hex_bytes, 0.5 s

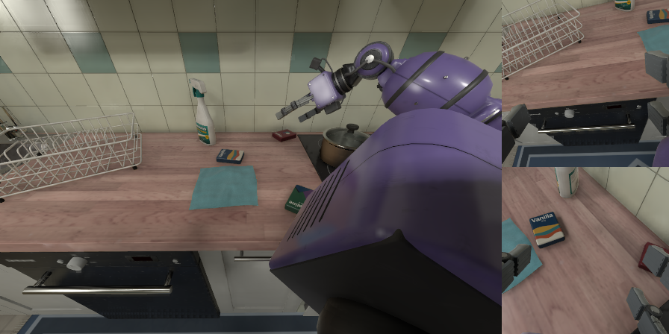R 129 192 565, -63 64 43, 66 15 74, 118. L -350 132 64, -13 51 85, 99 3 13, 128. Camera 380, 0 59 81, 100 0 0

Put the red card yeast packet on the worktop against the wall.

882CCBB225CE4C8908142800800800800800800000
